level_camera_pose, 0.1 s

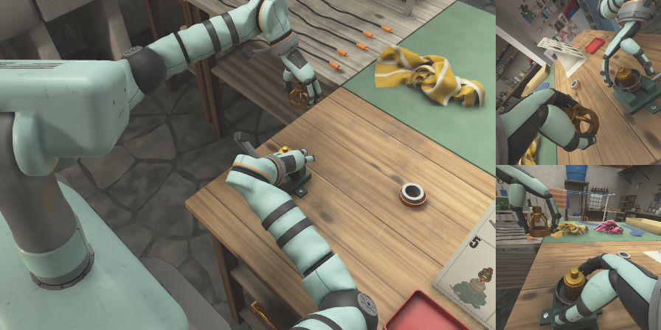R 37 755 622, -13 76 64, 98 0 20, 72, tips 13 -3 105, 18 81 105, 4 82 105. L 76 690 749, 0 100 0, -78 0 63, 38, tips 13 -14 104, 19 -66 105, 3 -64 105. Base. Camera 839, -5 78 63, 100 6 0
R509689406487576564598500520072t500500500i500500500m500500500 L519673437500600500422500563038t500500500i500500500m500500500 B500500500

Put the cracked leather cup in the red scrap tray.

R509689406487576564598500520069t500503500i500497500m500497500 L519672437500600500422500563023t503471491i499520495m501510497
